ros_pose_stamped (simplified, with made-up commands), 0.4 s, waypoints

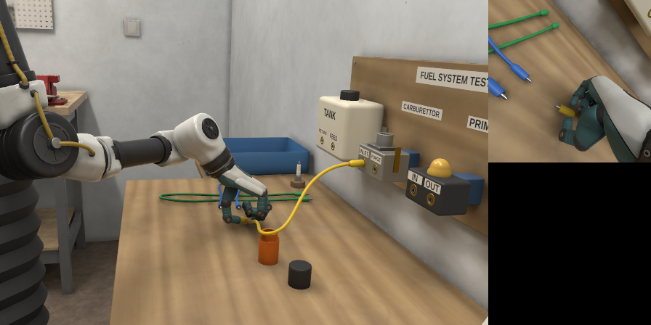R 420 -401 2, -5 -5 -100, 73 -68 0, 11, tips 17 28 106, 18 66 108, 6 43 74, -10 40 66, -21 39 60. Base. Camera -338 -862 368, 82 51 -25, 54 -84 3
pose: {position: {x: 0.4195, y: -0.4011, z: 0.0018}, orientation: {x: 0.916, y: 0.399, z: -0.031, w: 0.013}}
gripper: {position: 0.0114}
thumb: {thumb_x: 0.0170, thumb_y: 0.0283, thumb_z: 0.1062}
index: {index_x: 0.0176, index_y: 0.0660, index_z: 0.1081}
middle: {middle_x: 0.0062, middle_y: 0.0433, middle_z: 0.0740}
ring: {ring_x: -0.0098, ring_y: 0.0402, ring_z: 0.0663}
little: {little_x: -0.0211, little_y: 0.0393, little_z: 0.0598}
base: {forward: 0.0000, left: 0.0000, turn_left: 0.000}

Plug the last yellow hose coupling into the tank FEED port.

pose: {position: {x: 0.4193, y: -0.4012, z: 0.0017}, orientation: {x: 0.916, y: 0.399, z: -0.032, w: 0.013}}
gripper: {position: 0.0041}
thumb: {thumb_x: 0.0170, thumb_y: 0.0333, thumb_z: 0.1062}
index: {index_x: 0.0185, index_y: 0.0600, index_z: 0.1082}
middle: {middle_x: 0.0062, middle_y: 0.0435, middle_z: 0.0738}
ring: {ring_x: -0.0099, ring_y: 0.0398, ring_z: 0.0659}
little: {little_x: -0.0216, little_y: 0.0393, little_z: 0.0591}
base: {forward: 0.0003, left: -0.0002, turn_left: 0.001}
